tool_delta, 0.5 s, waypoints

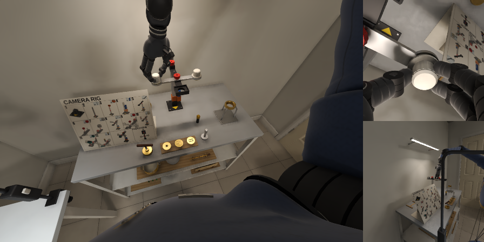R -122 318 530, -21 97 13, -72 -6 -70, 25, tips 0 -25 175, 15 23 177, -15 22 178. Base. Camera 660, 0 78 62, 100 0 0

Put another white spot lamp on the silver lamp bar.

R504500512500500500485t500524490i500483494m500478491 B500500500
